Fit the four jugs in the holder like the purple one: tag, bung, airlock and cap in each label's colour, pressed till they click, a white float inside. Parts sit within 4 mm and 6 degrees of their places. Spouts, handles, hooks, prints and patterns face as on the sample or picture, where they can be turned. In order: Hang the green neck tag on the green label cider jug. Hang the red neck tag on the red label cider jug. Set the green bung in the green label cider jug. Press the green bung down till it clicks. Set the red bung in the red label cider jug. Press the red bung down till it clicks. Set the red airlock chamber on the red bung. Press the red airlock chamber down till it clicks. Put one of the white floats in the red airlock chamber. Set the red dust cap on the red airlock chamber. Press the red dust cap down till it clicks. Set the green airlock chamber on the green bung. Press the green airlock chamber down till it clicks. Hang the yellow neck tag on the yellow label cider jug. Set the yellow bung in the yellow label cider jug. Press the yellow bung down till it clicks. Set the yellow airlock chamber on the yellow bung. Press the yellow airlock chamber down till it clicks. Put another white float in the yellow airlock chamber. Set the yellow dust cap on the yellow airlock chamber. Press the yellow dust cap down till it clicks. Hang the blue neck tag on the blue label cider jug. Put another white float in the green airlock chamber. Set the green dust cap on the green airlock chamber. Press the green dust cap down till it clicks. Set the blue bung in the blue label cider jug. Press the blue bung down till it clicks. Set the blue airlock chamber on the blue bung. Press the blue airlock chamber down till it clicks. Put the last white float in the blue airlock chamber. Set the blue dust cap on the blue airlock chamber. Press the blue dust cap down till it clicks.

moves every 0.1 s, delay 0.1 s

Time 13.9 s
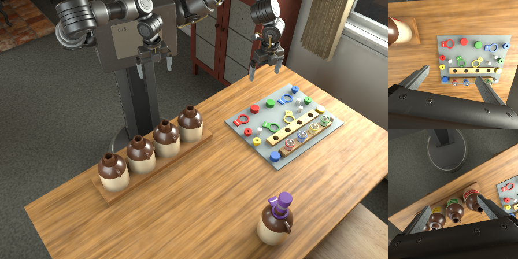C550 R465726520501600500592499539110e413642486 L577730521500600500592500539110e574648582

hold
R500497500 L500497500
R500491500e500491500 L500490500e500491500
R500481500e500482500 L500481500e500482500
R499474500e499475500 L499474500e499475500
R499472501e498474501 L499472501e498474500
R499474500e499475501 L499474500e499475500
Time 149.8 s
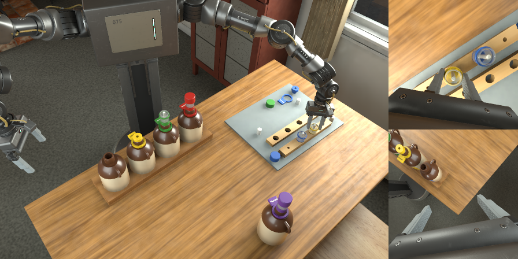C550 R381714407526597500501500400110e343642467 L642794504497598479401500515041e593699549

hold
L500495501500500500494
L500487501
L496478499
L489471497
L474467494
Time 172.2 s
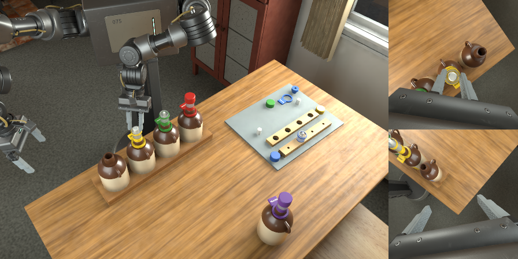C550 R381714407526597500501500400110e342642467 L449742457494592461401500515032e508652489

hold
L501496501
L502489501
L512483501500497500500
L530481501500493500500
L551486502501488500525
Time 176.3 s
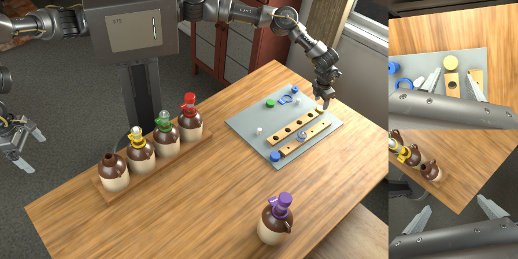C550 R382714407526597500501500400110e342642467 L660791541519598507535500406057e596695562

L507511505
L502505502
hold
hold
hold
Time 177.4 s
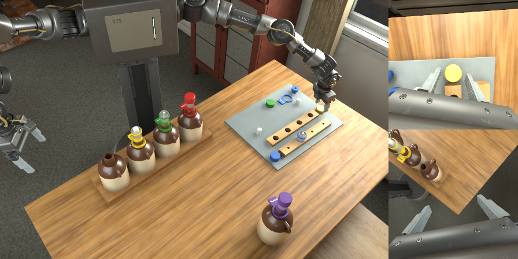C550 R382714407526597500501500400110e342642467 L662799543519598508537500407057e594705556

L500508500
hold
L500501500
hold
hold
L500500500500500500479
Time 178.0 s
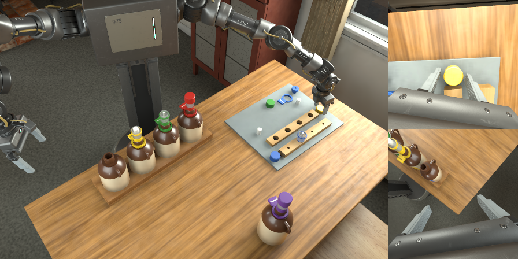C550 R382714407526597500501500400110e342642467 L662802543519598507537500407057e593707555

hold
hold
hold
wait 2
L499495500500500500491
L499487500
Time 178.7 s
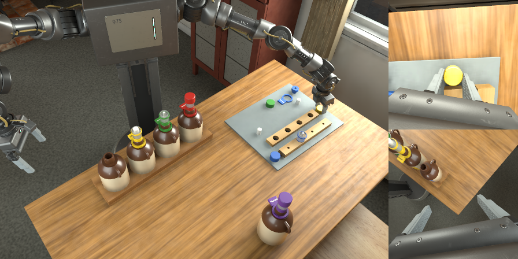C550 R381714407526597500501500400110e342642467 L662802543519598508537500407043e593707556

L497473497500501500500
L492458493500502500500
L484447485500505501500
L475442478500508501500
L468445471500512501500
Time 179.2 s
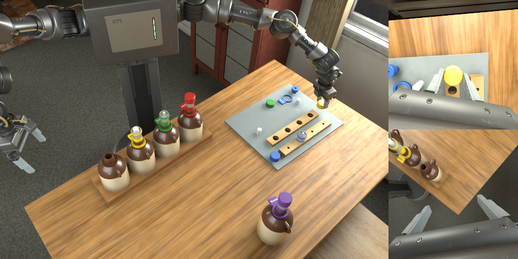C550 R382714407526597500501500400110e342642467 L658785539520598506533500405043e598689567

L462450466500514501500
L457457462500515502500
L453461460500516502500
L450465460500516502500
L448469460501517502500e498485488
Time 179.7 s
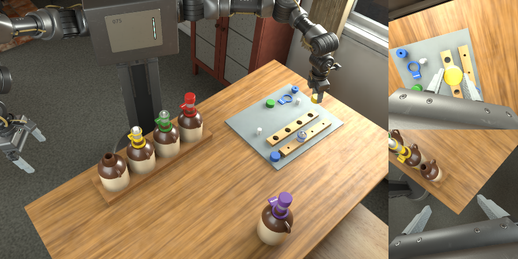C550 R382714407526597500501500400110e342642467 L639763522519598501509499400043e598680572

L446472460501518503500e497481483
L444474461501518503500e495475478
L442476462500518503500e494474477
L440479463501518502500e491471472
L438480464501519502500e490474470
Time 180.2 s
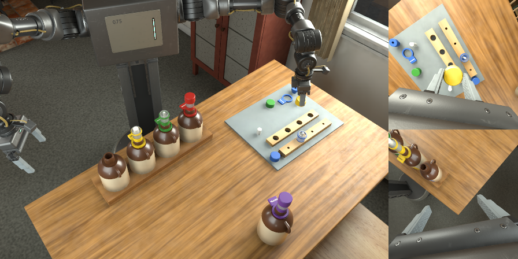C550 R381714407526597500501500400110e343642467 L613750503516599496480500402043e596669563

L437482465501519502500e487472467
L436483466501519503500e485474466
L435484468501519503500e483476464
L434485469501519503500e481480463
L434487471501518502500e479482462
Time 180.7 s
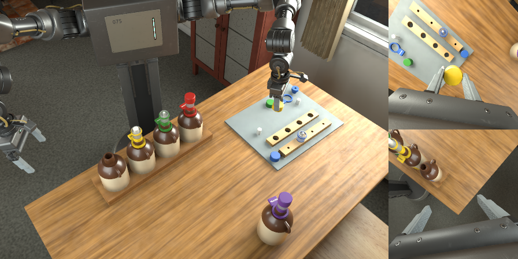C550 R381714407526597500501500400110e343642467 L583741487512599493451500413043e589657547

L433488472501518502500e475481460
L432489474501519502500e470476460
L432490476501519502500e467477461
L432490478501519501500e465482461
L432491479501518501500e464487462
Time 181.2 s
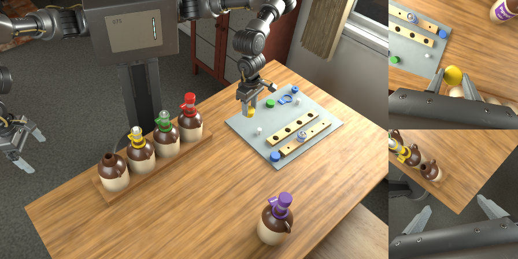C550 R381714407526597500501500400110e342642467 L551736474508599492427500432043e575647527

L431492480501518502500e461489462
L431493482502518502500e459490464
L430494484502519502500e456491465
L429495485501518501500
L429495486501518501500
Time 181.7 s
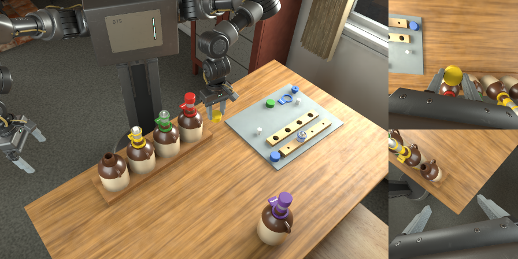C550 R382714407526597500501500400110e342642467 L518733465504600493409500457043e554642510

L429496488501518501500
L430497489501518501500
L429499491501517501500e442498477
L428500492501517500500
L429501493501517500500
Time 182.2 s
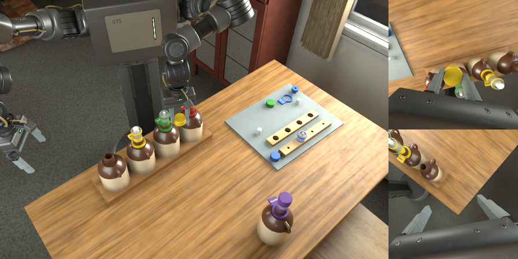C550 R382714407526597500501500400110e343642467 L484731460501600495401500485043e528641497

L429502494501517500500
L436505496501515501500
L446507497501513501500
L461508499501509501500
L476509499500506500500
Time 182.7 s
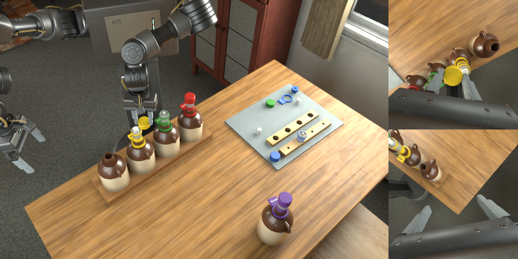C550 R381714407526597500501500400110e343642467 L454733457500600497401500511043e502644492

L489507500
L496504500
hold
hold
hold
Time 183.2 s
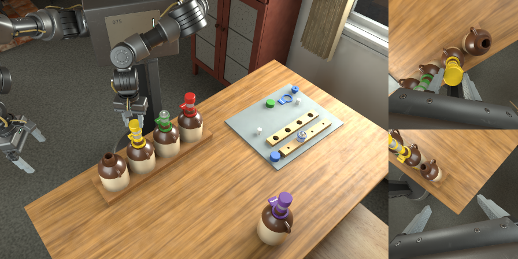C550 R381714407526597500501500400110e343642467 L449736457500600497401500514043e499646492

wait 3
L501504500
L501508500
L500511500
L500509500
L500506502
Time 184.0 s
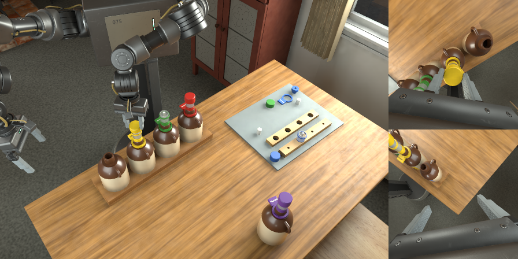C550 R381714407526597500501500400110e343642467 L449739457500600497401500514043e499648491

L501503504
L501501505
L501501504
L501502503496500501500
L501503503491500501500
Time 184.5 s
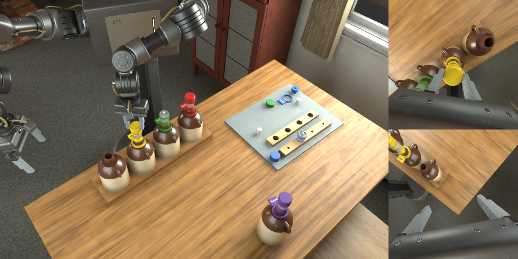C550 R381714407526597500501500400110e343642467 L449740458499600496401500514043e501648490

L501502503488500502500
L501502502488500502500
L500501500492500501500
L500501499
hold
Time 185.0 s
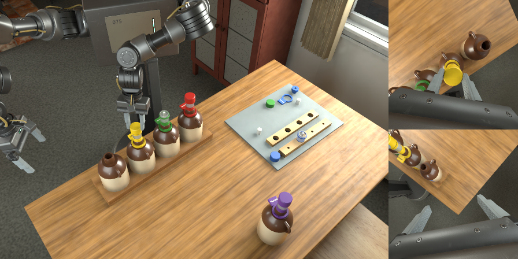C550 R381714407526597500501500400110e343642467 L449741459497598479401500514043e504648491

hold
L501500500
hold
hold
hold
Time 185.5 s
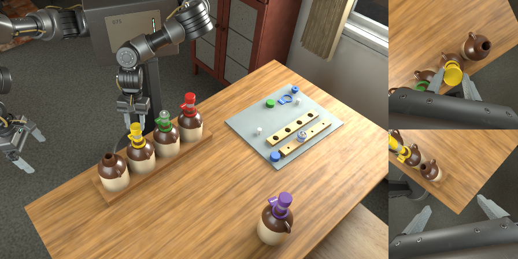C550 R381714407526597500501500400110e343642467 L449741458497598480401500514043e504648491

L500500500500500500510
hold
hold
hold
L500499500
L500494500
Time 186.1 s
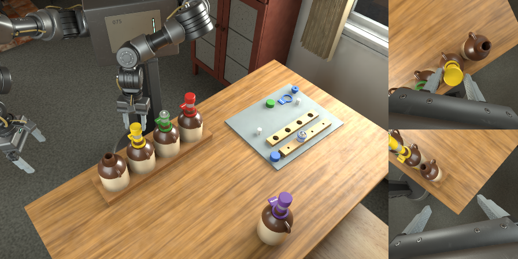C550 R381714407526597500501500400110e343642467 L449741458497598480401500514053e504648491

L500489500
L500489497
L500492494
hold
hold
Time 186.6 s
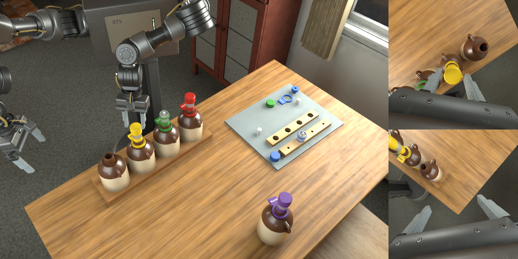C550 R381714407526597500501500400110e343642467 L449737457497598480401500514053e504646492

hold
L500500500500500500468
hold
hold
hold
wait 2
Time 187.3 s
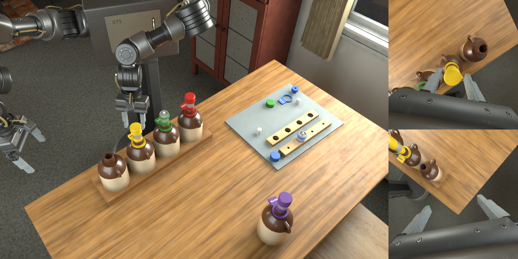C550 R381714407526597500501500400110e343642467 L449738456497598480401500514041e504646492

hold
hold
L500500500
L500502500
L500506500
L500510500
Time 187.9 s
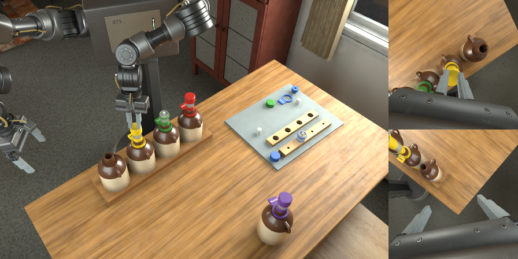C550 R381714407526597500501500400110e343642467 L449738456497598480401500514021e504646491

L500512500
L500516501
L500518500
L500520500
L500521500
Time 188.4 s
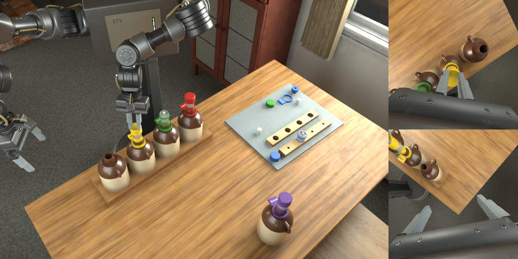C550 R381714407526597500501500400110e343642467 L449739456497598478401500514021e504647491

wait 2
L500510500
L500500500
L500494500
L500489500
L500483501
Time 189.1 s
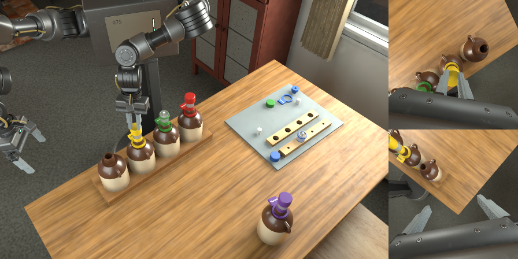C550 R381715406526597500501500400110e343642467 L449738456497598480401500514021e504646492

L501479502
L501481501
L500486500
hold
hold
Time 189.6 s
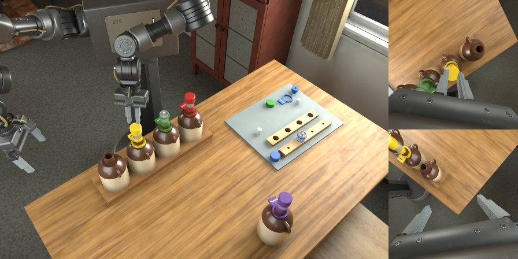C550 R381714407526597500501500400110e343642467 L449730457497598480401500514021e505641494

L500500500
hold
hold
B501500502
B502500508
B505500518
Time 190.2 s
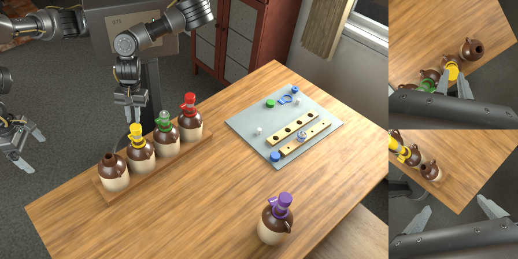C550 R383714406526597500502500400110e344642466 L450729456497598480401500513021e505641494

B507500528
R503500499 L503500500 B510500537
R504500499 B511500545
L502500500 B514501554
R502500500 B515501561
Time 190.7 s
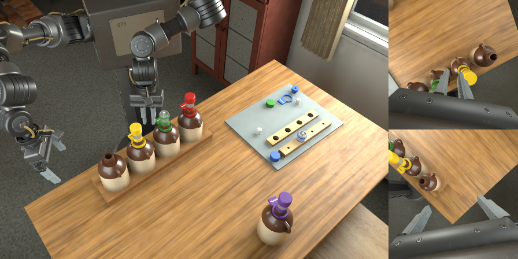C550 R410714395526597504516500401110e362642449 L469729455500598479400500499021e518641500

L502500500 B517501567
B518501572
B520501579
L501500501 B521502582
R502499501 B521502584
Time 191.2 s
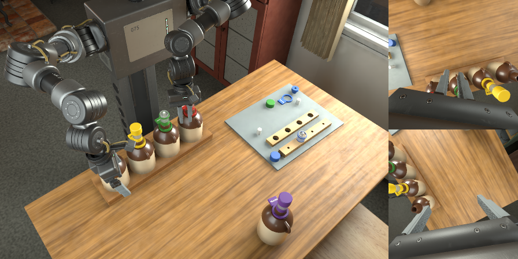C550 R463714385523597511542500409110e404642425 L505730459506598480404500472021e540641516

B521502584
B521502585
B521502584
L500500501 B521502583
B520502579
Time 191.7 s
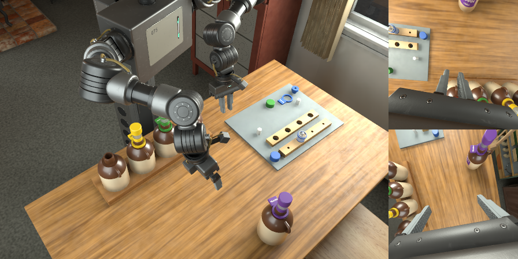C550 R525714392519597517567500426110e456642412 L542729475511598483417500445021e559641540

B519502574
B517502569
R498499500 B515501562
L498499500 B513501555
B512501548
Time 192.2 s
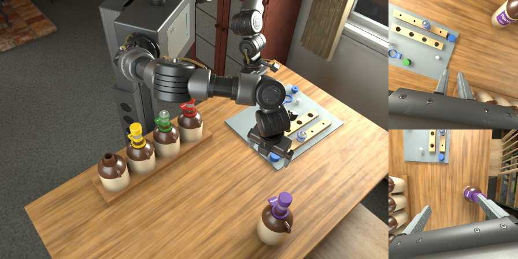C550 R569714411514597521583500444110e498642413 L567730495515598486432500427021e568641561

R498500500 B510501540
B507501530
R498500499 L499500499 B504501521
B502501511
R496498498 B496501505
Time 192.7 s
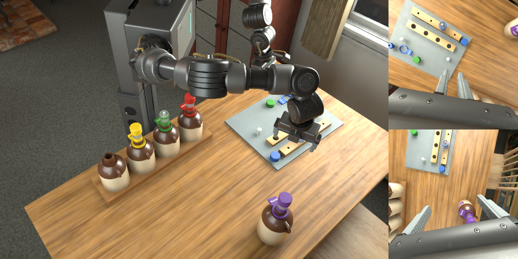C550 R585714421512597522588500452110e514642416 L575730504516598487439500421021e569641570

B486501502
B473501503
R496498501 B460500506
B450500509
L496497503 B442500508
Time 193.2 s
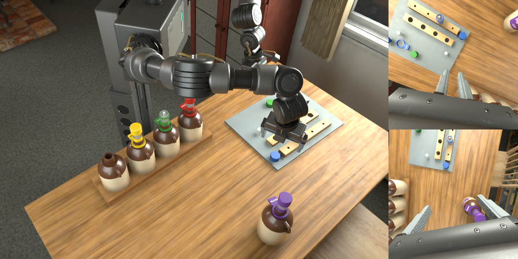C550 R569715422512597523587500451110e498642419 L560730506516598488439500421021e555641573

B436499507
B433499507
B432499506
B434499504
B440499504
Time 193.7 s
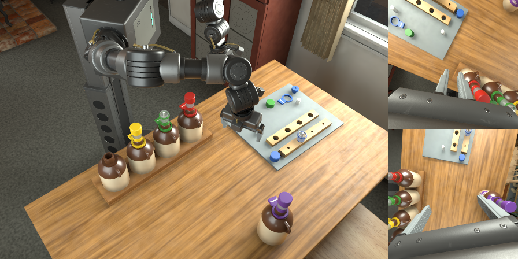C550 R537714432512597523587500452110e466642428 L527729515516598488439500421021e522641582

B448499503
B459499502
B471499502
B484499501
B495499498
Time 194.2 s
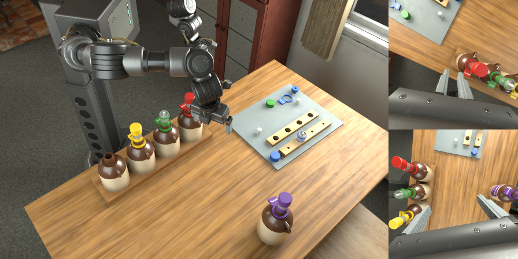C550 R519714438513597523588500452110e448642433 L508729521517598488440500420021e503641588

B500499489
B501499477
R499500498 L499500498 B500499465
B500499456
R496499498 L496499498500501499500 B500499447
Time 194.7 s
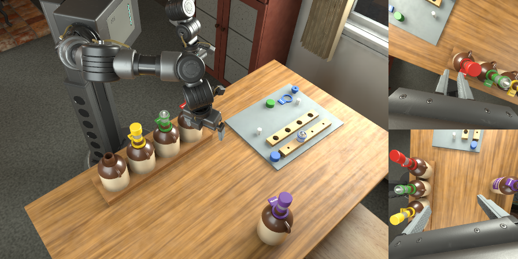C550 R509714428514597521584500445110e437642429 L505730512515598486433500425021e505641579

B500499439
R500500500 B500499432
B500499427
B500499420
L498499499 B500499417
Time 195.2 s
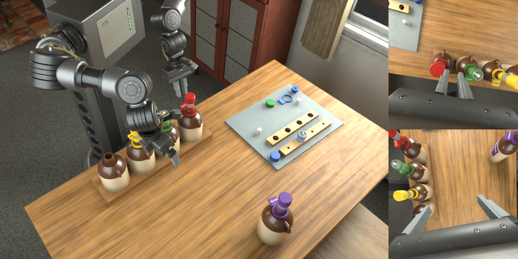C550 R471714405519597517568500426110e402642423 L488730487512598483417500445021e504641552

R498500500 B500499416
B500499415
B500499416
B500499418
L500500501 B500499423
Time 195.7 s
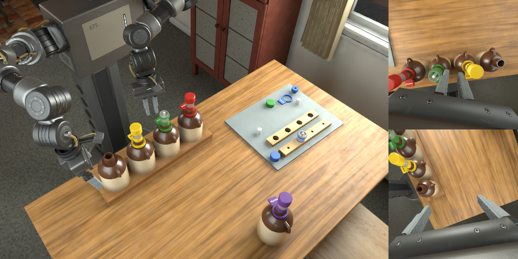C550 R419714390523597511543500410110e358642428 L459730463506598480404500472021e494641521

B500499428
B500499435
B499499442
B499499451
R502499501 B499499460
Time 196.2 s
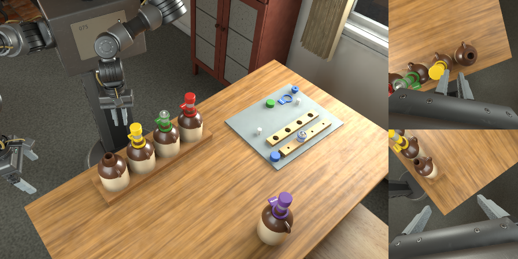C550 R379714390525597506522500402110e328642440 L434730452502598479400500494021e481641501

L502500501 B500499470
B500499482
R502500500
R503500500 L502500500
hold
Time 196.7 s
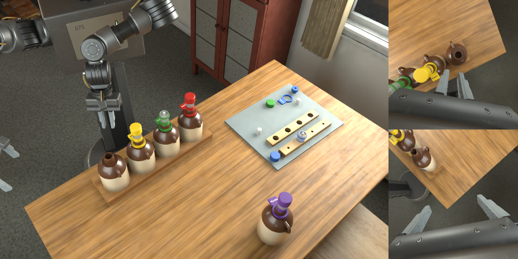C550 R368714391526597504516500401110e321642445 L428730450500598479400500500021e477641496

L501499501
hold
hold
hold
hold
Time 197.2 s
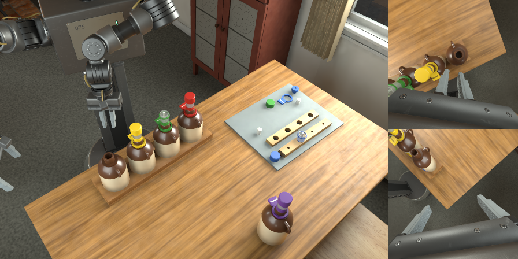C550 R369714391525597504516500401110e321642444 L428730450500598479400500500021e478641496

L502499501500500500540 B500500500
L507497502500499500540
L515495503500497500540
L533497506500493500538
L550501509500490500500
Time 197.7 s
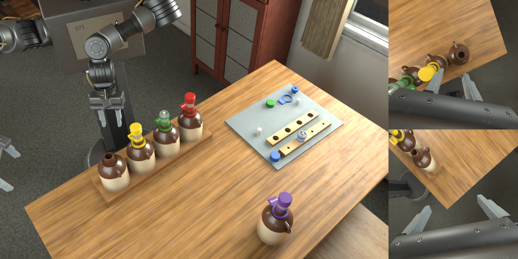C550 R368714391526597504516500401110e321642444 L434728452501598479400500496059e482640497

L563506513500488500500
L568509515500487500500
L569512517500486500500e553505521
L568513518500486500500e552506524
L568514519500485500500e549508526
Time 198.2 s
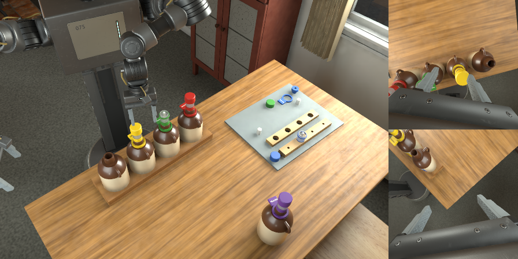C550 R369714391525597504516500401110e321642444 L465733459505598479403500474069e507642506

L567515521501485500500e549511528
L567516522500485500500e546513530
L566516523500486500500e544514533
L566517524500485500500e542515535
L565517525500485500500e539515537
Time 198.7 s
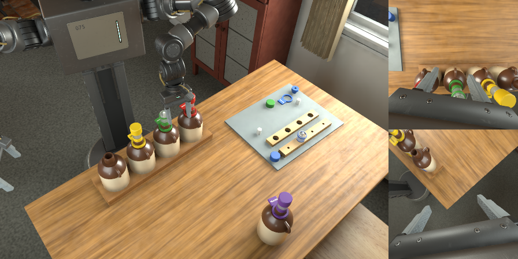C550 R369714391525597504516500401110e321642444 L497740469510598481413499451069e530649522

L564517526500485499500
L564518527500486499500
L563519529501485499500
L563520531501485500500
L561520532500485500500e525517543
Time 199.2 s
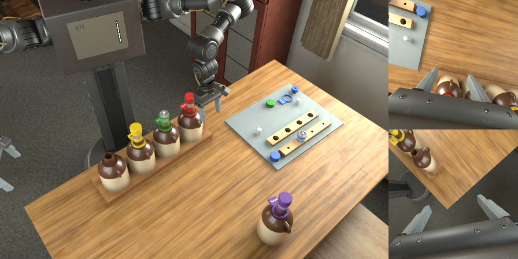C550 R369714391525597504516500401110e321642444 L527749483514598485427500431069e546658541

L560519532500485500500e521515542
L559519533500485499500
L559520535500485499500e518526543
L558521537500485499500e516528543
L557521539500484500500e512524540
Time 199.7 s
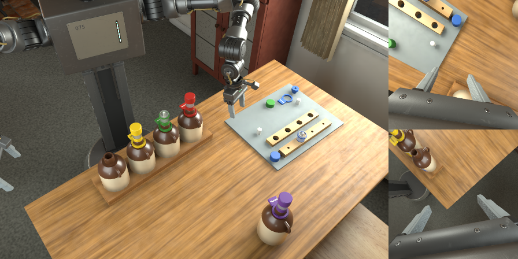C550 R369714391525597504516500401110e321642444 L556759499517598489446500416069e555668562

L556521539500484500500e509522539
L554522540500485500500e507524537
L553522542500485499500e505523534
L553522543500485499500
L552523543500485499500
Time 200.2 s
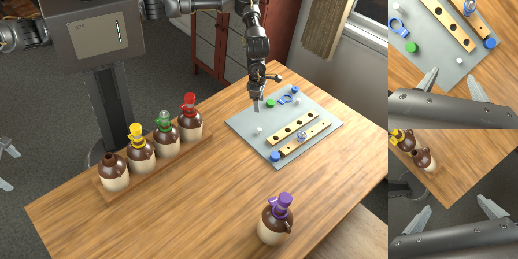C550 R369714391525597504516500401110e321642444 L582770519520598494469500405069e558678578

L551524545500484500500
L549524546500484500500
L548524547500485499500
L546524548500485499500
L545525549500485499500
